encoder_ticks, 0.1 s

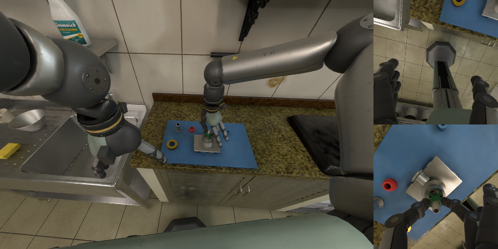R joints 118 26 -123 106 -69 20 -52, 508 -158 125, -4 -5 -100, -79 -61 6, 17, tips 0 -18 144, 23 88 141, 0 16 147, -23 85 143. L joints 148 36 -100 142 -63 47 -66, 293 115 302, 0 0 -100, 0 -100 0, 126, tips 0 76 145, 23 -74 147, 0 -74 147, -23 -74 147. Torso joints 887. Base. Camera 134 -8 609, 67 -7 -74, -10 -99 0
3391,2347,654,3250,1268,2277,1453,17,0,-18,144,23,88,141,0,16,147,-23,85,143,3737,2453,906,3665,1328,2587,1296,126,0,76,145,23,-74,147,0,-74,147,-23,-74,147,887,0,0,2048

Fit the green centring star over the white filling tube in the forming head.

3423,2338,673,3233,1240,2320,1442,25,0,-24,144,23,91,139,0,22,147,-23,90,139,3737,2454,906,3666,1328,2587,1296,126,0,76,145,23,-74,147,0,-74,147,-23,-74,147,887,0,0,2048
